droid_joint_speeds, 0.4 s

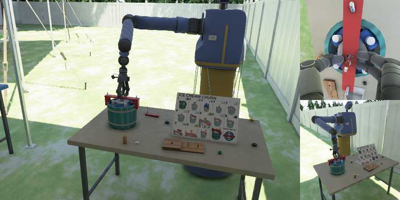R joints 101 60 -120 88 -61 2 -66, 823 -574 209, 17 1 -99, -98 -7 -17, 32, tips 0 -28 158, 15 26 160, -15 27 160. Torso joints 782. Base. Camera 2351 190 822, -88 -32 -35, -34 94 1

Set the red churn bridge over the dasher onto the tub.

[0.00, 0.00, 0.00, 0.00, 0.00, 0.00, 0.00, 0.74, 0.000, -0.042, 0.014, 0.000, 0.031, 0.006, 0.000, 0.028, 0.006, 0.000, 0.000, 0.000, 0.000]
